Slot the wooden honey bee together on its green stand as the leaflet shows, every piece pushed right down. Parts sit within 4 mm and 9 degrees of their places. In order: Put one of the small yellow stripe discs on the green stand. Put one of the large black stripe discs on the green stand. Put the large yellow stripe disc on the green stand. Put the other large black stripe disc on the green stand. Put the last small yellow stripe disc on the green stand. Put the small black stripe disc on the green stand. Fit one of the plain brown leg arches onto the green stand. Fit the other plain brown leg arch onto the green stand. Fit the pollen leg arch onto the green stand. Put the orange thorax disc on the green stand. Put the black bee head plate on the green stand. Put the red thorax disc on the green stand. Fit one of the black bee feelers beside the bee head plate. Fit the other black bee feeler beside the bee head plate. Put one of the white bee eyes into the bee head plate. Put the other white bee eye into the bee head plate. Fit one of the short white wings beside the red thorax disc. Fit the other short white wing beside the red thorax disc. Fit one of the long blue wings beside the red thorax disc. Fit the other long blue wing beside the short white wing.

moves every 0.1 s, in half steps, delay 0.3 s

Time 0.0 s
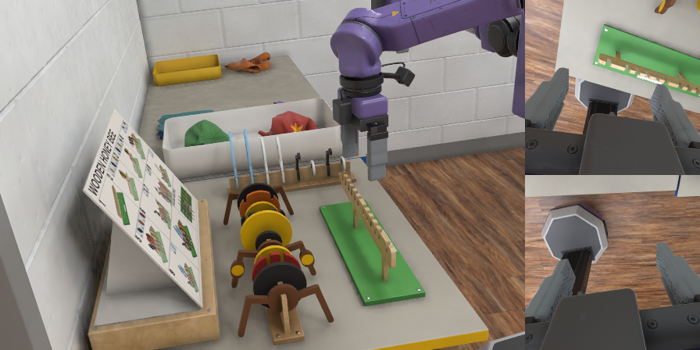C525 R570581581499600500473500596094e613568639 L533604468500600500474500596094e613532447

hold
B498500503
B494500513
B489500526
R502498497 L504498498 B483499539
L504498495 B478499550
B473499559
L504498498 B470498566
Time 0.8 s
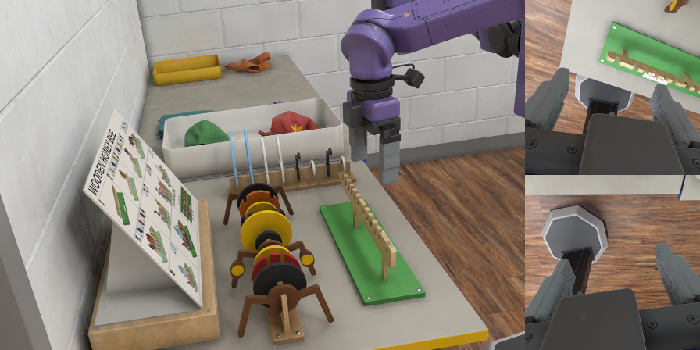C525 R569581577499600500469500595094e611568638 L539604462500600500469500595094e618532446

L503498500 B467498573
R501500498 B465498576
B465497577
B465497578
B466498573
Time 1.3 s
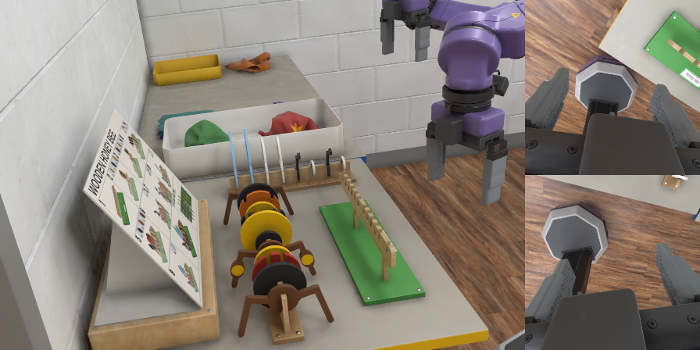C525 R573581557499600500447500585094e599568626 L570604437500600500447500585094e649532441

B469498567
R499500504 B472498562
B476498554
B480499541
B486499530
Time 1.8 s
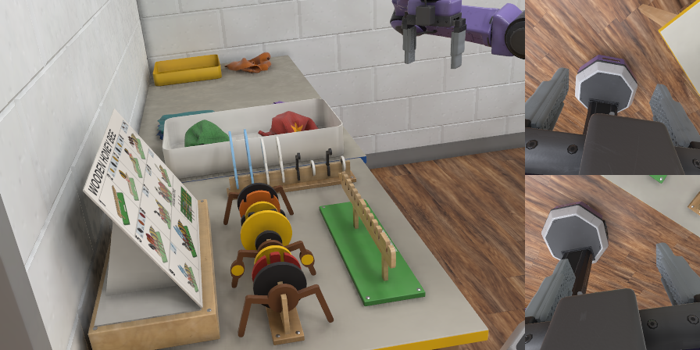C525 R582581535499600500426500567094e588568609 L613604420500600500426500567094e687532445

L496500502 B492499518
R496502502 B499499506
R496502502 L494502501 B508499493
B520499480
B532499469
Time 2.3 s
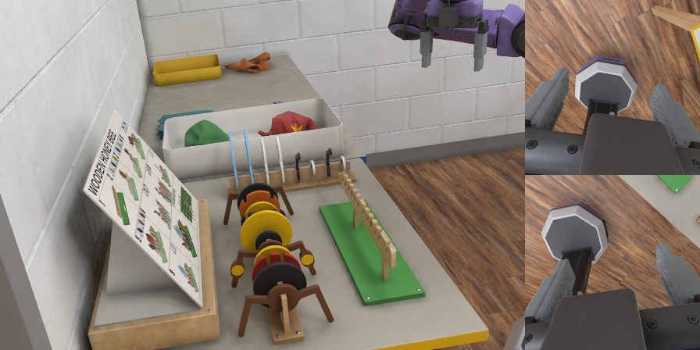C525 R588581527499600499418500558094e585568600 L632603416500600500418500558094e706532451

L492504497 B543498460
B552497451
B559497443
L496502502 B563496439
B566496435
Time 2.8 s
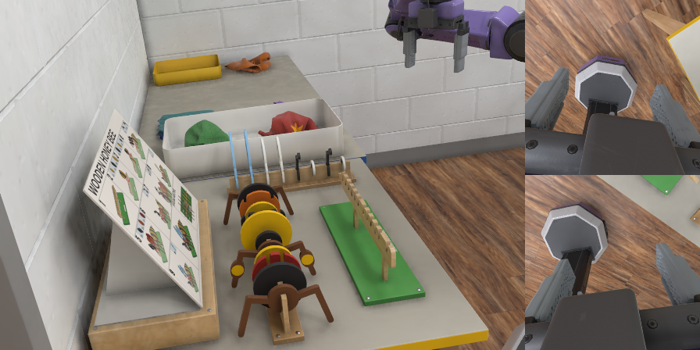C525 R578581529499600499425500567094e583569601 L609604414500600500425500567094e690532442

B565496435
B562496439
B557497443
B550497451
R504498501 B540498460
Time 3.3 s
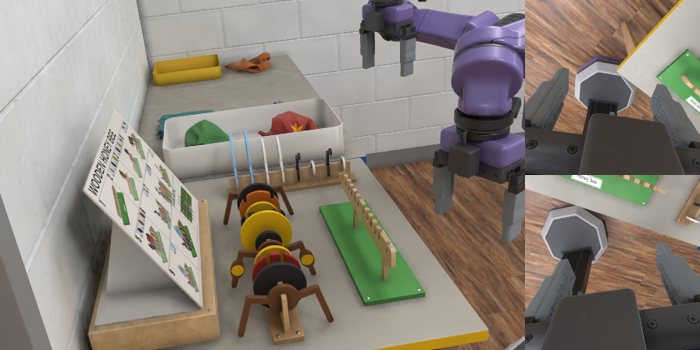C525 R555581534499600500443500582094e578569603 L558604415500600500443500582094e645532424

B529499471
L507496501 B516499485
L508496496
hold
hold
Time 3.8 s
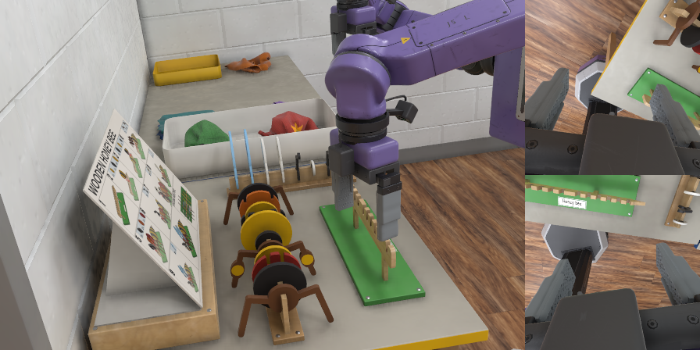C525 R541581541500600500456500590094e574568606 L525604423501600500457500590094e609532418

hold
L496502502
hold
hold
hold
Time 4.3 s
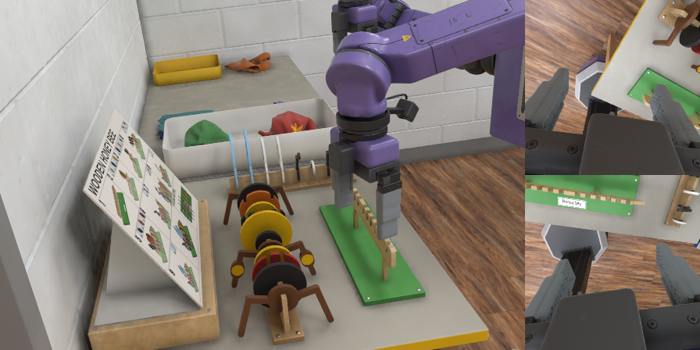C525 R542581541499600500456500590094e574568606 L526604423500600500457500590094e608532417

hold
hold
hold
R483516479500504500500 L510500475 B500500500
R466534455500506500460 L521500448
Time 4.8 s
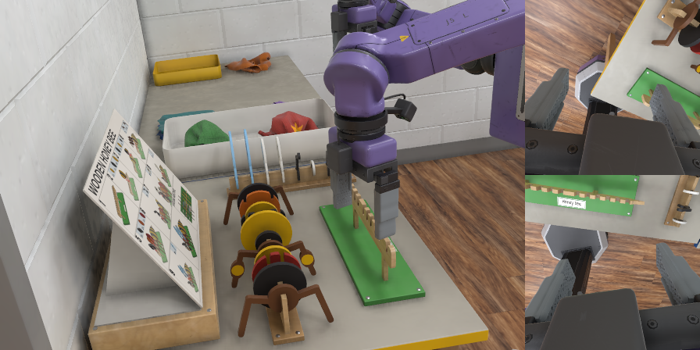C525 R542581541499600500457500590094e574568606 L526604423500600500457500590094e608532417

R446554429500510500460e468454472 L532500418
R433564414499510502460 L537500405
R428570407499512502472 L534502412
R427572406499512502500 L529500428
R427574409499512502500 L520500452
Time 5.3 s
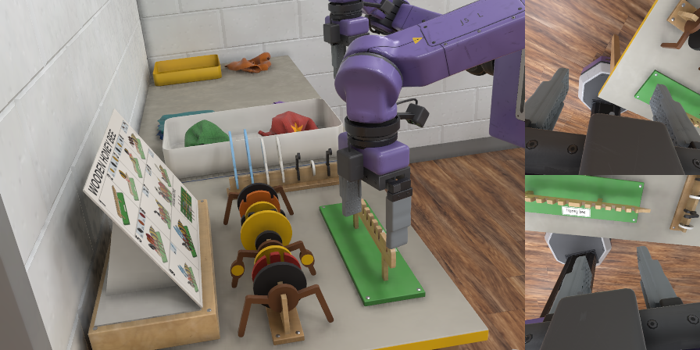C525 R536587534500600500461500592043e572564604 L529604415500600500457500590094e610530414

R427574409499512502500 L513498467
R427574406498512503500e435478418 L509500479
R427572406498512503500e436488411 L507500485
R427572406498512503500e437498406
R428572407499514502500e442504400
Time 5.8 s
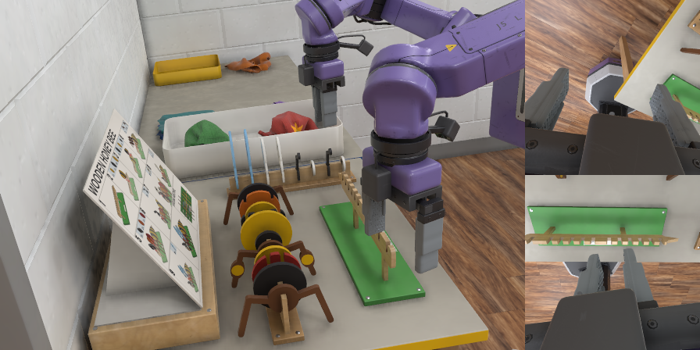C525 R521602515501600501469499595026e560553591 L534604402500600500457500590094e615528406

R428574407499514502500
R428574407499514502500 L500500500
R428574407497512500500
R430576408499512502500
R436586416499512502500e468554393
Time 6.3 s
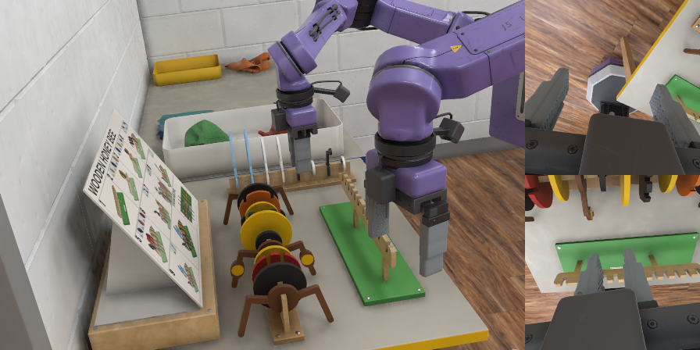C525 R506617495501600501478499597026e547551570 L535604401500600500457500590094e616528406

R444594425498512503500
R458598446
R473590466
R485572483499502502500
R495550493
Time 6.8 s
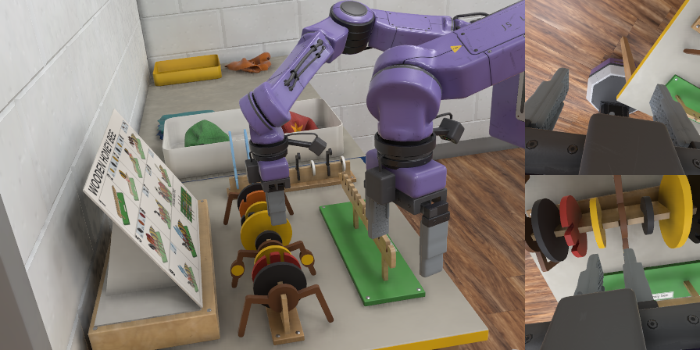C525 R493634478501600501486499599026e540559546 L535604401500600500457500590094e616528406

R500532497
R500520500
R500510500
R500504500
hold
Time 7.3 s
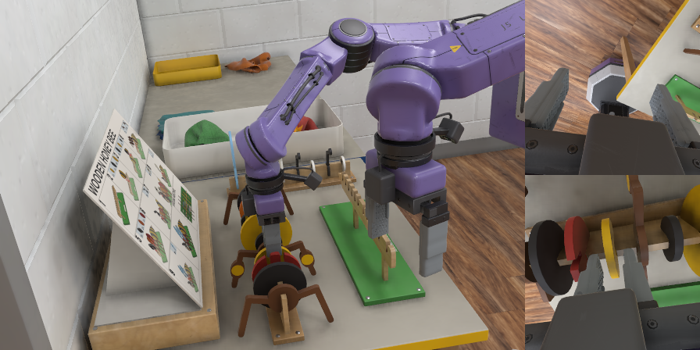C525 R491647474500600500487500599026e539567539 L535604401500600500457500590094e616528406

hold
R500498500
R498496499500500500474
hold
hold
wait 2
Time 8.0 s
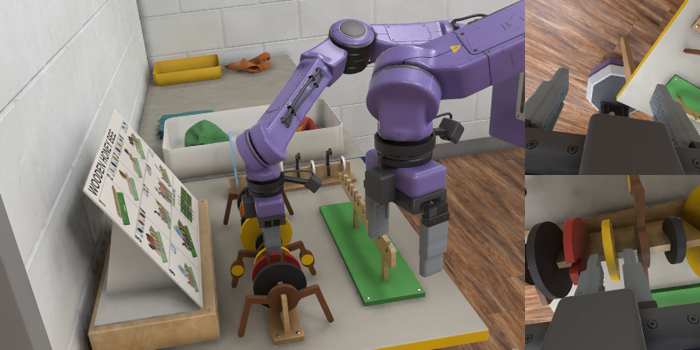C525 R491648474500600500487500599012e539567538 L535604401500600500457500590094e616528406

hold
R500468500
R500432500e503474512
R502396501
R508380506
R528388522
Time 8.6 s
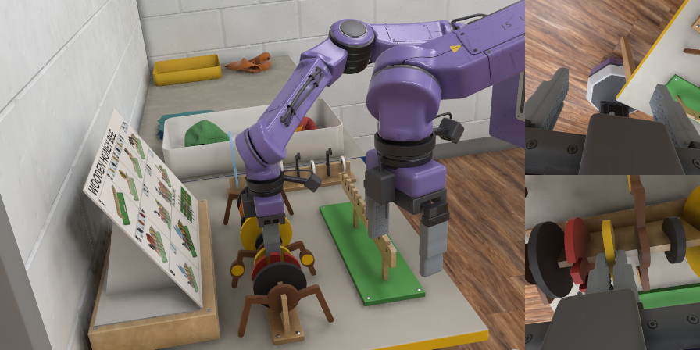C525 R490647474500600500487500599008e539567538 L535604401500600500457500590094e616528406

R554408545e519442579
R579444568e522456604
R595474583e528472619
R603498589e532486620
R604510591e538498619
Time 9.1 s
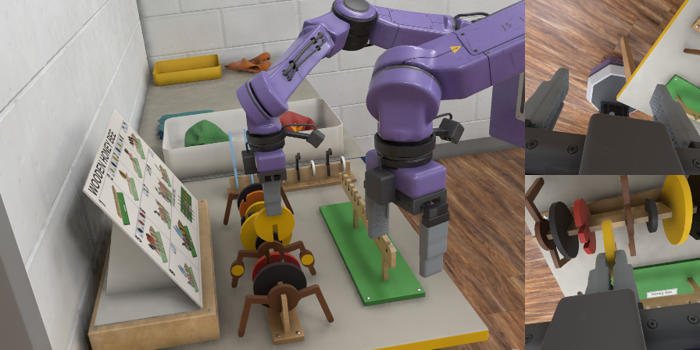C525 R494625477499600500487500599008e541556546 L535604400500600500457500590094e616528406

R606514589e543508613
R606516589e549520613
R607516590
R606516589
R596516579
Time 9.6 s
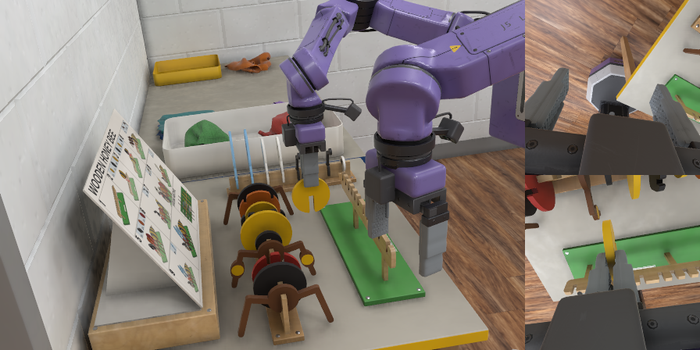C525 R514623495499600499487500599008e547552571 L535604401500600500457500590094e616528406

R583516566
R561514549
R542512534
R523510519
R513508510
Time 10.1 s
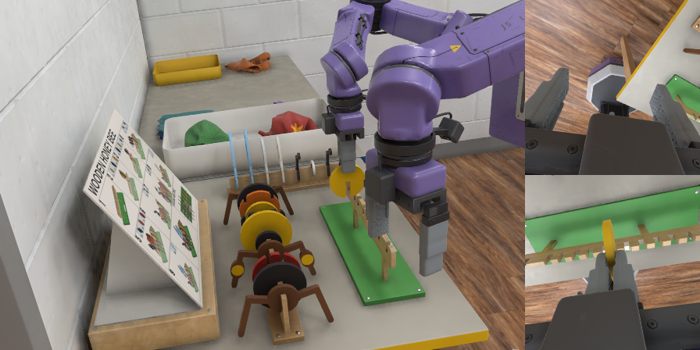C525 R534626513499600499487501599008e559560592 L535604401500600500457500590094e616528406

R506506505
hold
hold
R500500500
hold
